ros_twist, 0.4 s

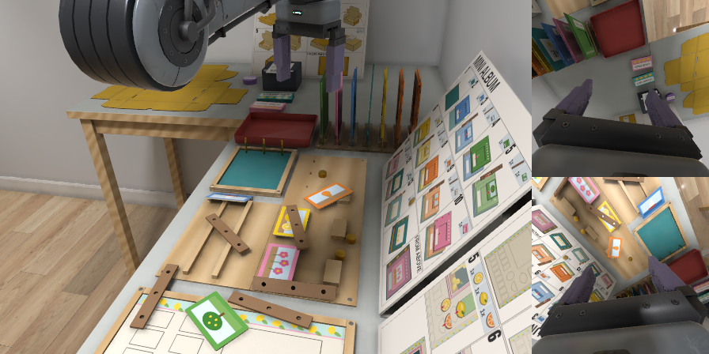R 253 -196 251, 0 0 -100, 0 100 0, 94. L 575 89 340, 0 0 -100, 0 100 0, 94. Base. Camera -287 -600 463, 62 59 -52, 67 -74 -5

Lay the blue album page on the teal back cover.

right_twist: {linear: {x: 0.000, y: 0.000, z: 0.000}, angular: {x: 0.00, y: 0.00, z: 0.00}}
right_gripper: {position: 0.094}
left_twist: {linear: {x: 0.000, y: 0.000, z: 0.000}, angular: {x: 0.00, y: 0.00, z: 0.00}}
left_gripper: {position: 0.094}
cmd_vel: {linear: {x: 0.110, y: 0.263}, angular: {z: -0.533}}
